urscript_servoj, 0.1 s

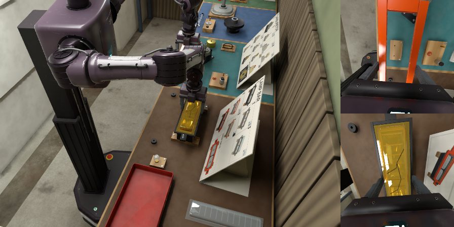R joints 97 6 -116 87 -64 8 -86, 455 11 99, 0 0 -100, 98 -21 0, 80. L joints 117 68 -130 109 -74 5 26, 423 356 157, 0 0 -100, 98 -21 0, 97. Torso joints 824. Base. Camera 416 -850 950, -5 69 -72, 100 7 0
servoj([1.6878, 0.1018, -2.0331, 1.5228, -1.1248, 0.1354, -1.5021]) # right
rq_move(68) # right
servoj([2.0461, 1.1948, -2.2644, 1.9093, -1.2839, 0.0788, 0.4512]) # left
rq_move(30) # left
set_torso([0.824])
set_base([0.000, 0.000, 0.0000])

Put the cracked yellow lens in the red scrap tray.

servoj([1.6889, 0.1027, -2.0325, 1.5239, -1.1253, 0.1358, -1.5023]) # right
rq_move(133) # right
servoj([2.0470, 1.1953, -2.2640, 1.9099, -1.2850, 0.0790, 0.4515]) # left
rq_move(50) # left
set_base([0.000, 0.000, 0.0001])
